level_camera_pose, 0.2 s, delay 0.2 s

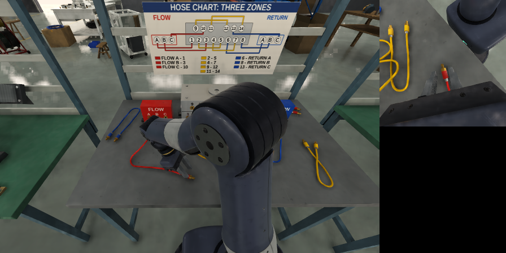R -10 535 310, 47 86 -17, -34 0 -94, 29. Base. Head 0 44. Camera 585, 0 69 72, 100 0 0
R498634327547586483466500406029 B500500500 E500500

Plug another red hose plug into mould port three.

R497642328547587483466500406030 E499500
